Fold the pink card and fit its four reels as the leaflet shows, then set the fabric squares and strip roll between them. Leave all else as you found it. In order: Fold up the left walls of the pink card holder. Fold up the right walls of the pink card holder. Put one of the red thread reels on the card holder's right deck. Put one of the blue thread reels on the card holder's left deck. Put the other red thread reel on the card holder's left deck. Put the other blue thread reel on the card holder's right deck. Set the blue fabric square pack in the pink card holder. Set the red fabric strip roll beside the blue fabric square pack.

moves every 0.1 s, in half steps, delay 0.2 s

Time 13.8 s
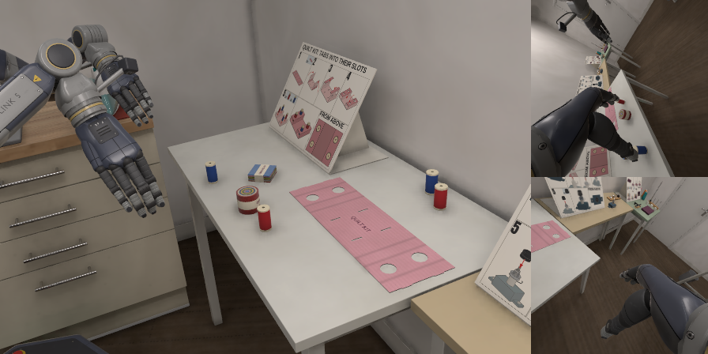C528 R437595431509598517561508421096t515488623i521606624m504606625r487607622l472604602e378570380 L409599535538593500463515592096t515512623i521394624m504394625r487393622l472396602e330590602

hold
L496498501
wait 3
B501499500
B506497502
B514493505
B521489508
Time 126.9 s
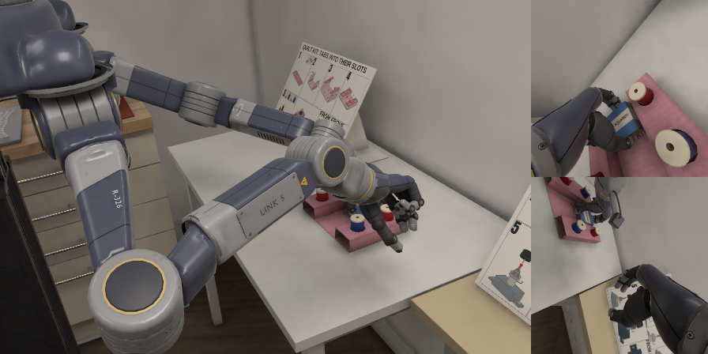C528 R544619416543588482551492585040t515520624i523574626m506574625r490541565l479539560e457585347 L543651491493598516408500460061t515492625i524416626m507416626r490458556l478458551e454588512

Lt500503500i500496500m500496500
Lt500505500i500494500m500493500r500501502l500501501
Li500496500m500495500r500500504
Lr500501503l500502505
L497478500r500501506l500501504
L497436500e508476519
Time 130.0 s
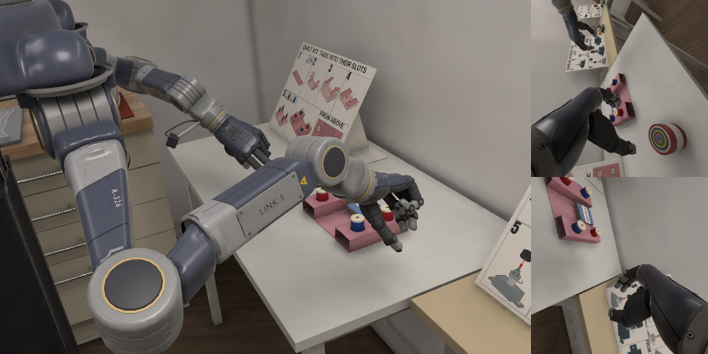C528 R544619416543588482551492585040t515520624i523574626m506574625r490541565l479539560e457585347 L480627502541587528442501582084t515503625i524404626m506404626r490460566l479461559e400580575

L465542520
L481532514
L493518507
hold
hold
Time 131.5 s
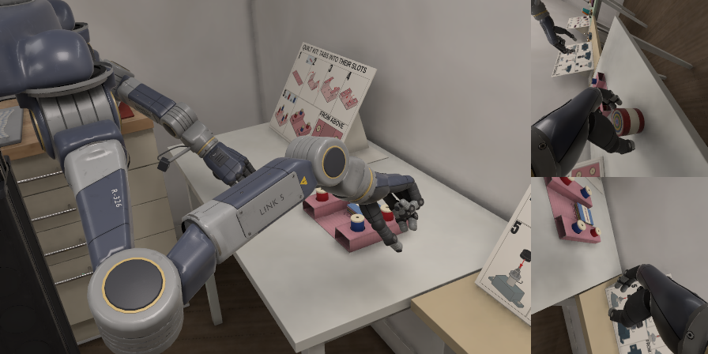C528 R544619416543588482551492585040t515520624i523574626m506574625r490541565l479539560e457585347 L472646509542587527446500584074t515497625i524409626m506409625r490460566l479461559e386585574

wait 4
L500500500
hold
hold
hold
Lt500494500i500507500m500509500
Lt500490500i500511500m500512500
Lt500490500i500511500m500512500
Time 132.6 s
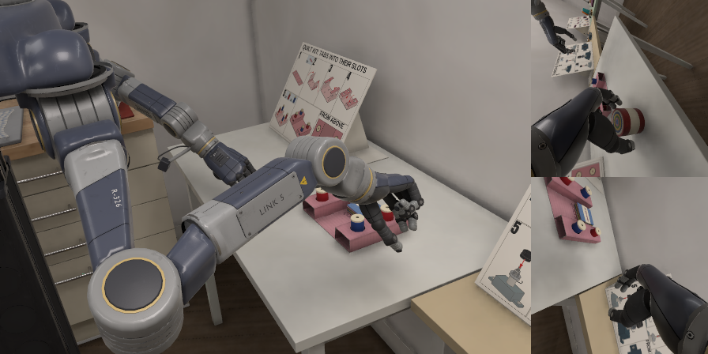C528 R544619416543588482551492585040t515520624i523574626m506574625r490541565l479539560e457585347 L473646509542587527446500584071t515496625i524410626m506410625r490460566l479461559e386586574

Lt500491500i500510500m500505500
Lt500493500i500505500m500505500
Lt500500499i500501500m500502500
Lt500495499i499503499m500504499r500500498l500500499
Lt501489499i499506499m500506499r500500497l501500497
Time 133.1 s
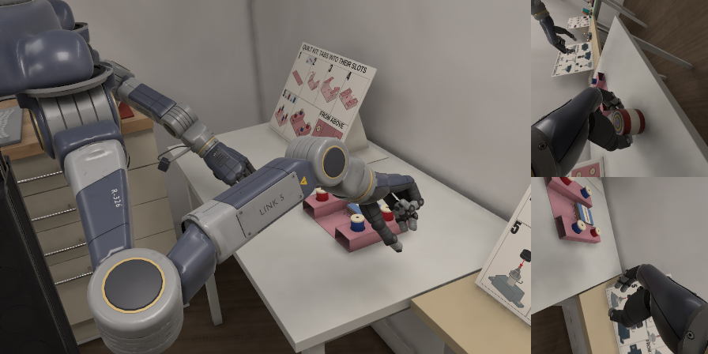C528 R544619416543588482551492585040t515520624i523574626m506574625r490541565l479539560e457585347 L473646509542587527446500584051t515487625i524422626m506421626r490460566l479461559e386586574

Lt501487499r500500497
Lt501485498i500508499m500508498r500500497l501499497
Lt500485498m500509498r500500497
Lr500500497l500500498
Li499508499r500500497l500500498
L497478500
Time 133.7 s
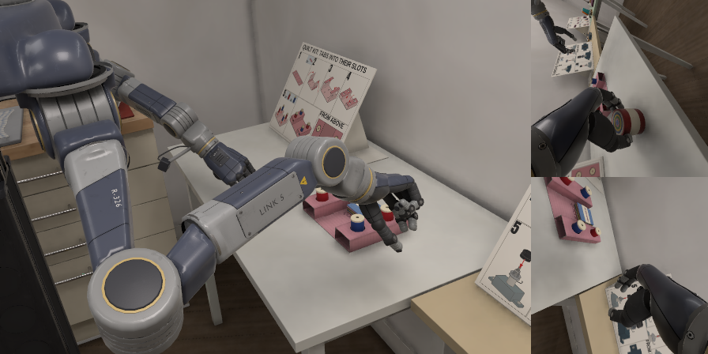C528 R544619416543588482551492585040t515520624i523574626m506574625r490541565l479539560e457585347 L473646509542587527446500584049t516486624i524423625m506422625r490460561l479460555e386586574

L497442500r500499497l500499498
L503418498
L513416493500498500500
L535434480500488500500r499499499l500499499
L566462465500474500500
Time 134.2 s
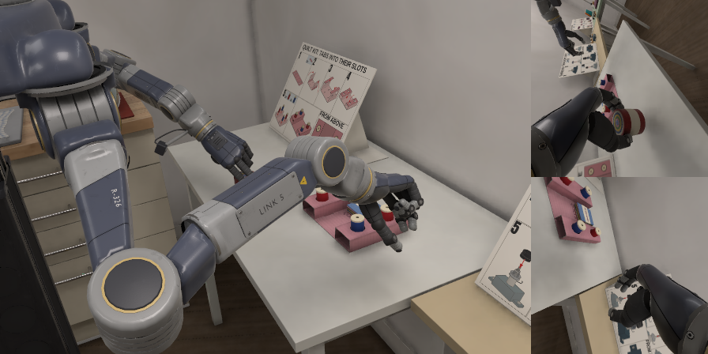C528 R544619416543588482551492585040t515520624i523574626m506574625r490541565l479539560e457585347 L474631509541587527445500584049t515487624i524423625m506423625r490459557l479459552e391577577

L590486455500464500500e630556448
L600496447502462499500r500499499l500500499e639544432
L602498446502462499500e632530420
L602498446500462497500e621516411
L603498448500462497500e610502406
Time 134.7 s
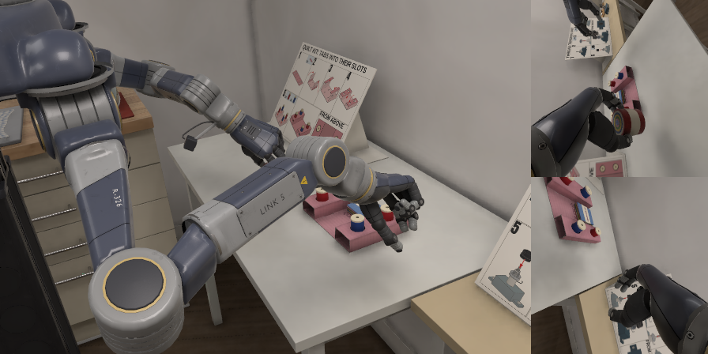C528 R544619416543588482551492585040t515520624i523574626m506574625r490541565l479539560e457585347 L498626497530587538422499563049t515487624i524423625m506423625r490458556l478458551e424587562

L604498450500462497500e600492399
L593506455500466497500e579488404
L573522465500474497500
L546532479500482497500
L518536494
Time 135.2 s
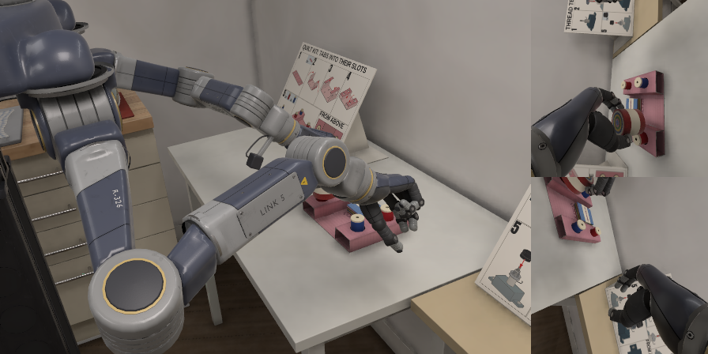C528 R544619416543588482551492585040t515520624i523574626m506574625r490541565l479539560e457585347 L523628484517587546406499535049t515487624i524423625m506423625r490458556l478458551e448585536

L502528503
L498514504
L500504503
hold
hold
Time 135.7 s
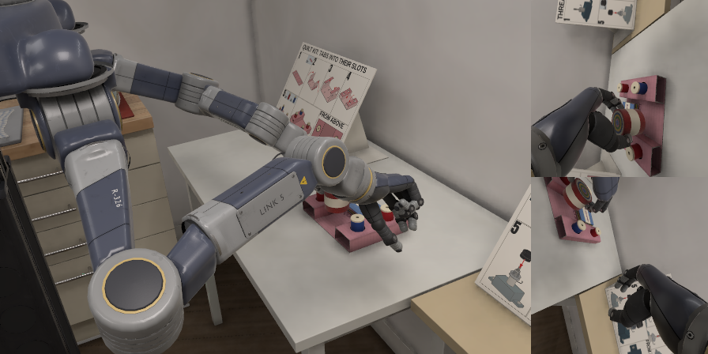C528 R544619416543588482551492585040t515520624i523574626m506574625r490541565l479539560e457585347 L525634483516587547405500532049t515487624i524423625m506423625r490458556l478458551e448588533

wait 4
L497498502
hold
hold
hold
L497516500
L497534500
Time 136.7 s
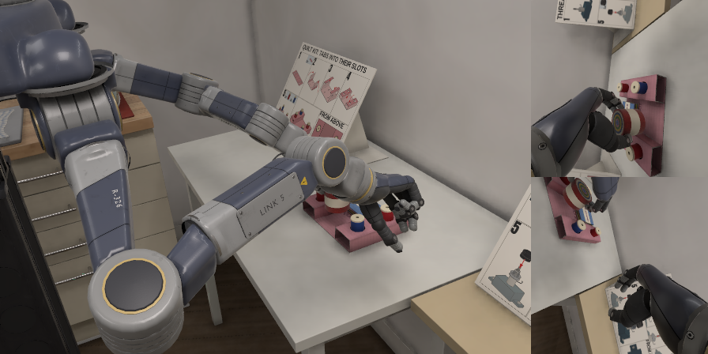C528 R544619416543588482551492585040t515520624i523574626m506574625r490541565l479539560e457585347 L525634483516587547405500532049t515487624i524423625m506423625r490458556l478458551e448588533

L497540500
L498536501
L497530500e499506496
L497520500
L498508501
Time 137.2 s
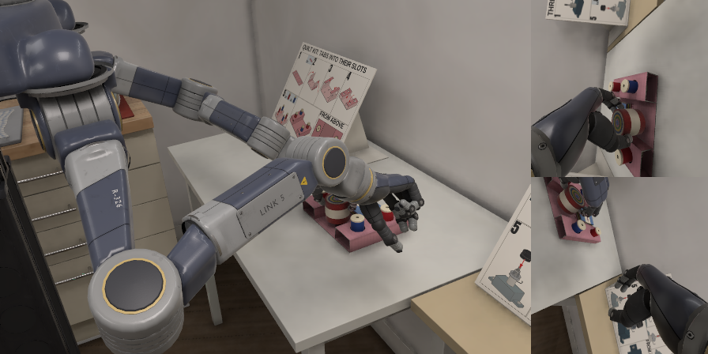C528 R544619416543588482551492585040t515520624i523574626m506574625r490541565l479539560e457585347 L525643483515587547405500532049t515487624i524423625m506423625r490458556l478458551e447591532

L498502501
hold
hold
Lt501489499i499506500m500506499r500499500
Lt500496500i500502500m500502500r500499500
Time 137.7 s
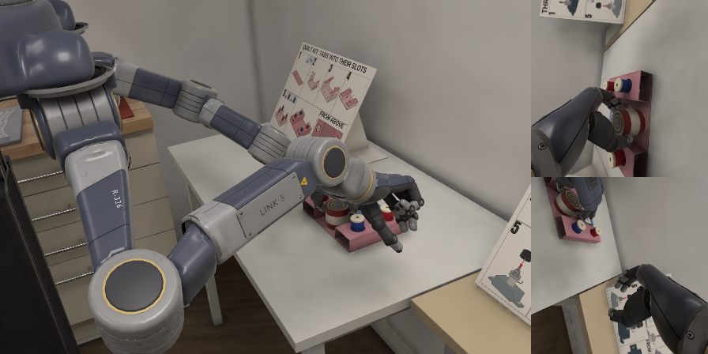C528 R544619416543588482551492585040t515520624i523574626m506574625r490541565l479539560e457585347 L526645483516587547405500532049t515487624i524423625m506422625r490458556l478458551e447592532

Lt500501500i500499500m500499500r500501500
Lt500502500i500498500m500498500r500501500
Lt500503500i500497500m500497500
Lt500504500i500496500m500496500
Lt500506500i500492500m500492500r500500503l500501504
Lt500504500r500501504l500501503
Lr500501507l501502505
Ll500501502
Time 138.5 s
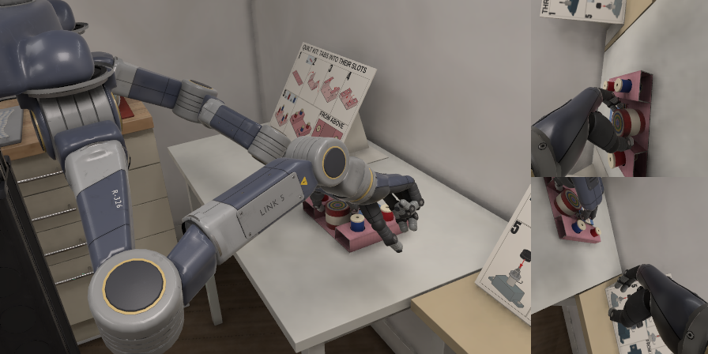C528 R544619416543588482551492585040t515520624i523574626m506574625r490541565l479539560e457585347 L526645483516587547405500532064t515493625i524415626m506415626r490458558l478459553e447592532

L497494500r500501504l500500502
L497466500r500500502l500500502
L497438502r500500502
L492426503
L485426506l501500502e509470516
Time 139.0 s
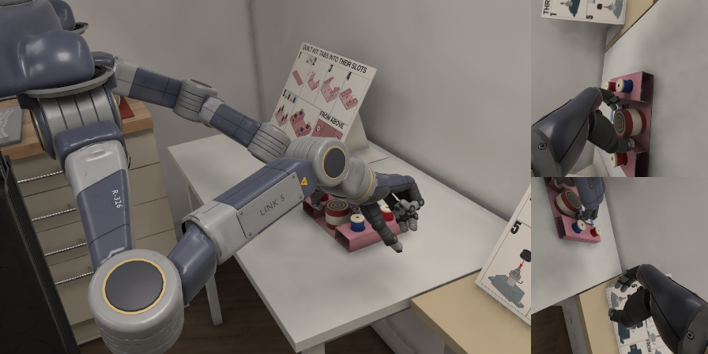C528 R544619416543588482551492585040t515520624i523574626m506574625r490541565l479539560e457585347 L526640483516587547405500532067t515495625i524413626m506412625r490460565l478460557e448590533

L463432514
L441442520
L426450524l500501501
L421454527
L418458527e475494540
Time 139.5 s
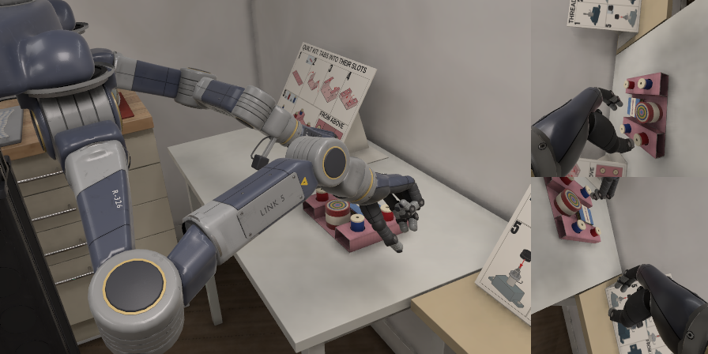C528 R544619416543588482551492585040t515520624i523574626m506574625r490541565l479539560e457585347 L516623486516587547405501532067t515495625i524413626m506412625r490460566l479460559e445586541

L423462526e479492535
L453476517
L482492506
hold
hold
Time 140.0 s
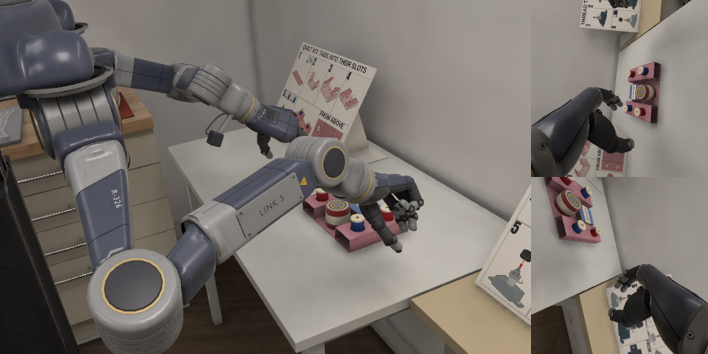C528 R544619416543588482551492585040t515520624i523574626m506574625r490541565l479539560e457585347 L499613492517587547405501532067t515495625i524413626m506412625r490460566l479461560e440585549

L498500501
hold
hold
hold
hold
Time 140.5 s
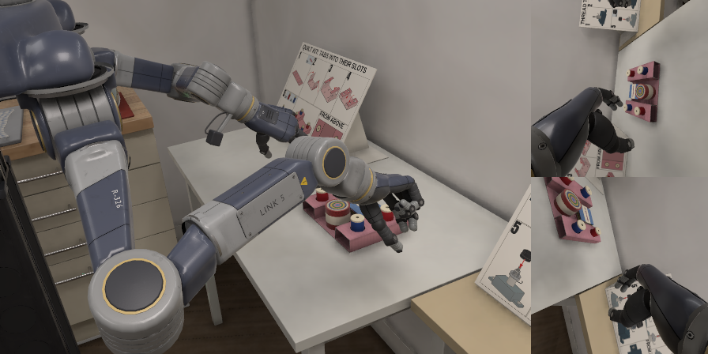C528 R544619416543588482551492585040t515520624i523574626m506574625r490541565l479539560e457585347 L499614492516587547405500532067t515495625i524413626m506412625r490460566l479461560e441585548

hold
hold
hold
hold
hold
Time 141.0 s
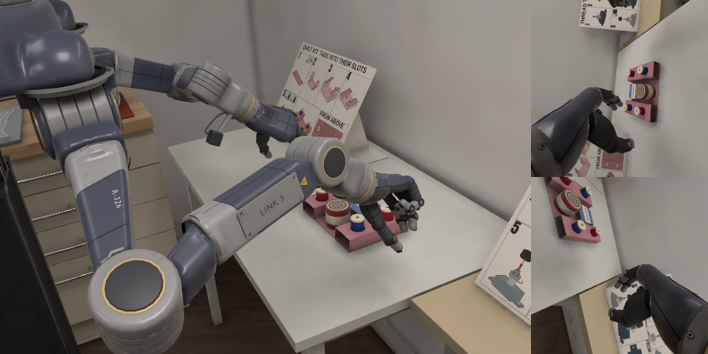C528 R544619416543588482551492585040t515520624i523574626m506574625r490541565l479539560e457585347 L499614492516587547405500532067t515495625i524413626m506412625r490460566l479461560e441585548

done
